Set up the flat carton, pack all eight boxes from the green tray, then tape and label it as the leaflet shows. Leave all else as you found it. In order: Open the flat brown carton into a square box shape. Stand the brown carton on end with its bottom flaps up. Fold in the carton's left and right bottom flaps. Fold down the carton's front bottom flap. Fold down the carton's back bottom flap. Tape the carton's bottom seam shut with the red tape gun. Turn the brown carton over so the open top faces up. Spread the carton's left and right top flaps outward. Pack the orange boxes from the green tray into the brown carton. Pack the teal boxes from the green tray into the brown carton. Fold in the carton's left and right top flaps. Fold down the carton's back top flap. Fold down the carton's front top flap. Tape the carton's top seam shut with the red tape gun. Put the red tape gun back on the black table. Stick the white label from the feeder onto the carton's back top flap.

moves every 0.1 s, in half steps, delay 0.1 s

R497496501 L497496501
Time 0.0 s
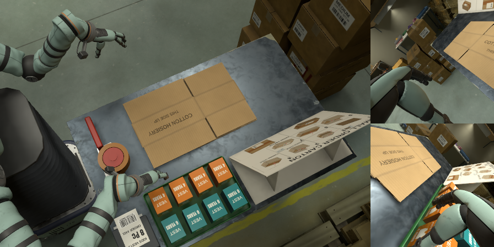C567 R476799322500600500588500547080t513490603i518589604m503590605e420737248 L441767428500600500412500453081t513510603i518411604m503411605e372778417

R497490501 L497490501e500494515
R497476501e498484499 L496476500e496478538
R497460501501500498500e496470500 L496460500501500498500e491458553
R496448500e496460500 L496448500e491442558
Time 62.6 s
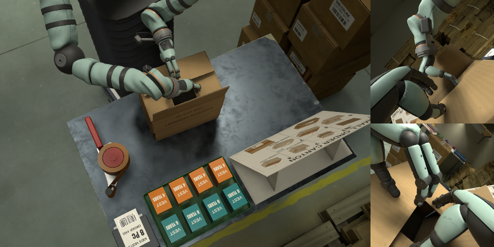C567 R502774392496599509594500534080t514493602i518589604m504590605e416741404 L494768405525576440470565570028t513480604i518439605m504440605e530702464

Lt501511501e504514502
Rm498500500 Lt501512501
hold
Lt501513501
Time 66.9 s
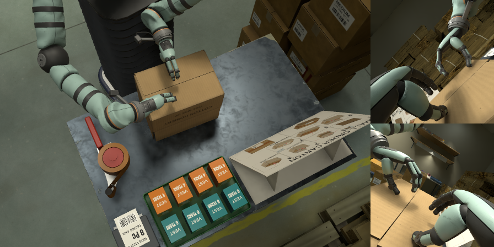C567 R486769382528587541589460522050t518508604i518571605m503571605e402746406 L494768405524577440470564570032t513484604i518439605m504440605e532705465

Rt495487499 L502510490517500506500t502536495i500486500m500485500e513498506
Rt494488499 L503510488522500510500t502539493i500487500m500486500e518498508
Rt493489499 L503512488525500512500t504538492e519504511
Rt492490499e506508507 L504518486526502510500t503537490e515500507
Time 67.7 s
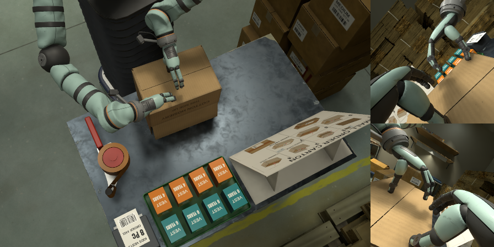C567 R485769381528587542590461521055t518503604i518571605m503571605e402746406 L495770401512595472464531588081t514517600i518423605m504422605e537698467

R501504498499500497500t486500498 L504510491522500510500t503502498
Rt486501498 L503508493518500508500t503498500
Rt489501499 L503506493515500507500t503493501
Rt493503500 L504506495513500506500t500494501
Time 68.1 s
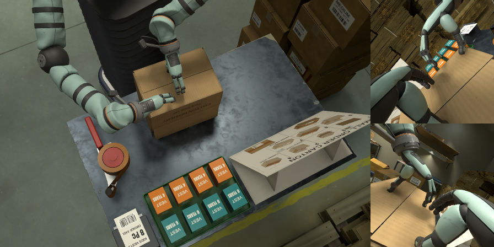C567 R485768381528587541590461521053t508505603i518571605m503571605e402746406 L496772399506599487462514591081t514516600i518423605m504422605e537696467

Rt496503500 L504506495513500506500t502494500e495492497
Rt499503500 L504506495513500506500t499495500
Rt502503501 L502504496513500506500t502496501
R496494500t504501501 L501504498509500504500
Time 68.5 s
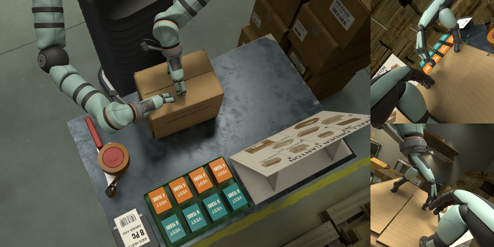C567 R485769381528587541590461522048t505510602i518571605m503571605e402746406 L496772398502600496462504592078t514512599i518423605m504422605e537695466

R482472496497500497500t505500502 Lt500489505i500502501m500502501
R466458489488502497500t506499501 L501506503t499481506i500506501m500504501
R450458484479502497500t504498501 Lt499474504i499511500m500507500
R444468483467502496500 Lt499467502i499516500m500510500
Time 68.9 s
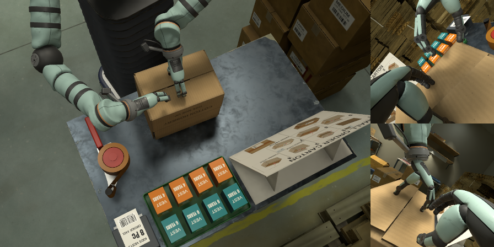C567 R480763379530589535589461523048t511510604i518571605m503571605e398745406 L497772398500600499462501592071t514507604i518424606m504422605e536694466

R443484485459502494500t501498500 Lt501469499i499516499m500510500
R442494487457502493500t501499500 Lt501478498i500509500m500503500
R440502488456502495500 Lt501492499i500499500m500498500
R435516492456504495500 Lt500504500i500493500m500495500
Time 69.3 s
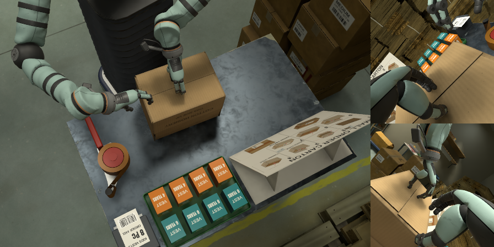C567 R465761374534594501588467534050t512508604i518571605m503571605e379745410 L496772398500600499462501592035t514481604i517437606m504430605e536694466

R428530500454504494500 Lt499509500i500491500m500495500
R420542507454502494500e425528573 Lt499511501i500490500m500496500
R415552512453502496500e427532587 Lt499510500i500492500m500497500
R412558515453504496500 Lt499509500i500493500
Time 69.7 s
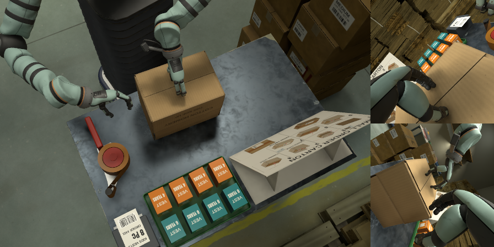C567 R447770373538587467588477542050t512508604i518571605m503571605e362751426 L496772398500600499462501592048t513488605i517430606m504425605e536694466

R412558515456504495500 Lt499508500m500498500
R419562513456502495500
R427568510455504497500 Li501496500
R439576509453504496500 Lt499506500
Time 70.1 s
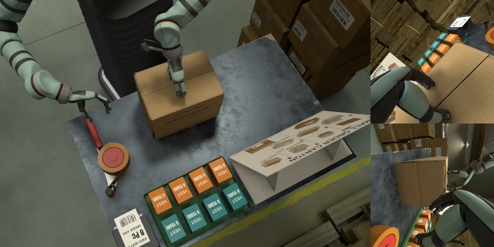C567 R431781374540571443588487545050t512508604i518571605m503571605e353755443 L496772398500600499462501592053t513492605i517427606m504424605e537695466

R455584508456504495500
R469576506462504496500
R479562503468502498500 Li500497500
R490538502480500500500 Lt499505500
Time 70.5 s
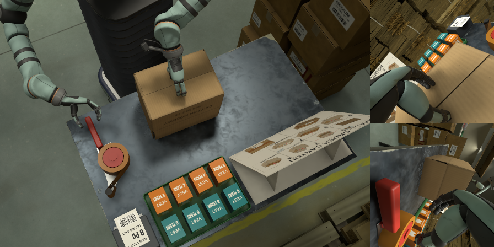C567 R421799375541546421589498545050t512508604i518571605m503571605e356763463 L496772398500600499462501592055t513493605i518426606m504423605e537695466

R497514503493500501500
hold
R502496501
hold
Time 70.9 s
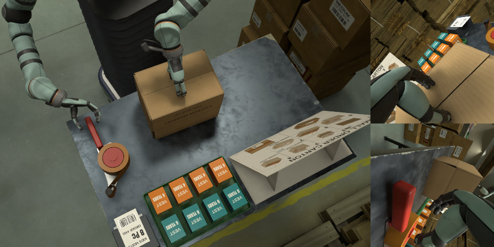C567 R420801375541544420589500545050t512508604i518571605m503571605e357764464 L496772398500600499462501592056t513493605i518426606m504423605e536695466

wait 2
R504496502
hold
R502496501
hold
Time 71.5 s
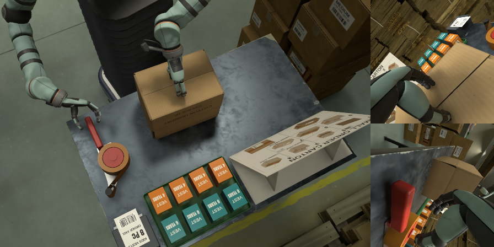C567 R420801375541544420589500545050t512508604i518571605m503571605e357764464 L496772398500600499462501592056t513493605i518426606m504423605e536695466

hold
R506522492t500505500i500496500m500496500 L500510504
R511548485500502500500t500506500i500495500m500495500 L500512504500498500500
R509552489i500495500 L501512503500494500500
R506546496t500505500i500495500m500495500e529516494 L501512503500488500500
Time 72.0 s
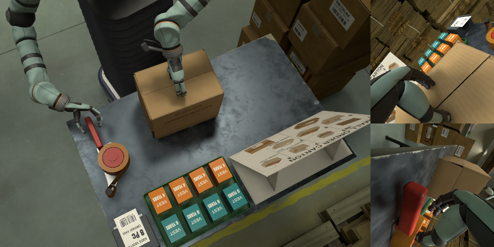C567 R422809372540544420589500545041t513513604i518566605m503567605e362767461 L496772398500600499460501592057t512494605i518426606m504423605e536695466

R503536499t500502500i500498500m500499500e524512496 L500512504500484500500
R502526501t501513498i500491499m500496499 L500512504501484498500
R500514500t500501500i500498500m500500501 L500512504501490498500
Rt501512498i500491499m500495500
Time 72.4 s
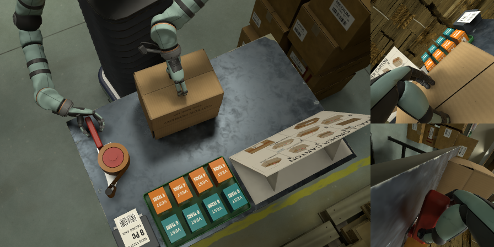C567 R422816372540544420590500545030t513520604i518561605m504564604e365769461 L496772398500600499452501587059t510496605i518425606m504423605e534695465

R502498501t500495501i500503501m500499501
Ri500503500
Rt499493501
Rt500501500i500496500m500497500
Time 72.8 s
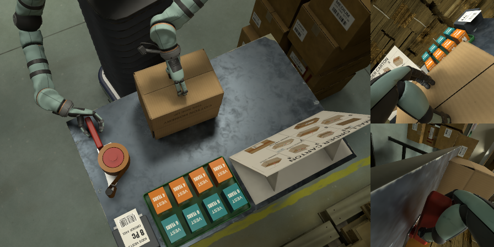C567 R422816372540544420590500544033t513517604i518562605m504562605e366769461 L496772398500600499451501587060t511496605i518425606m504423605e534695465

Rt500509500i500489500m500491500
R502498501t500513500i500488500m500488500
Rt500505499i500498499m500498499
Rt501513496i499494497m500498498
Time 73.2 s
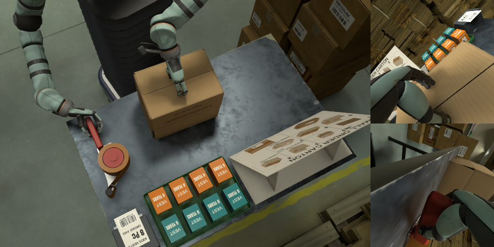C567 R422816372540544420590500544019t513522605i518554606m503554606e366769461 L496772398500600499451501587060t511496605i518425606m504423605e534695465

Rt503526489i499485493m500495496
R501498503t504533484i499479491m500490495
R501498503
Rt504532484i499477490m501489496
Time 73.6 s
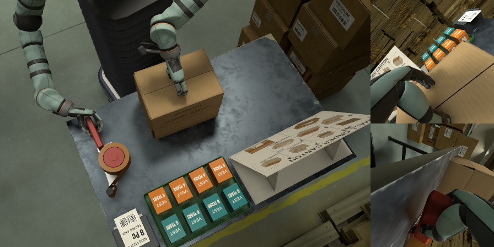C567 R422816372540544420590500544016t513525604i518553604m503554604e366769461 L496772398500600499451501587060t511496605i518425606m504423605e534695465

Rt504532484
hold
hold
R504468495
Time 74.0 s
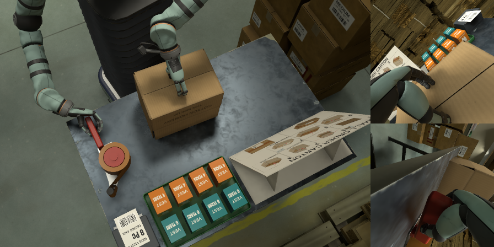C567 R422816372540544420590500544016t512525604i516553604m504554604e366769461 L496772398500600499451501587060t511496605i518425606m504423605e534695465

R507436490
R509414484
R510400483500500500500
R513394477507500503500e468472463
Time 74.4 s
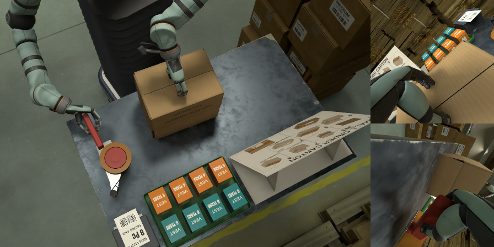C567 R423800369539546420590501544016t512525604i516553604m504554605e359764458 L496772398500600499451501587060t511496605i518425606m504423605e534695465

R517396473517498506500
R519406469526500510500
R519416469533500515500
R517424468536500517500
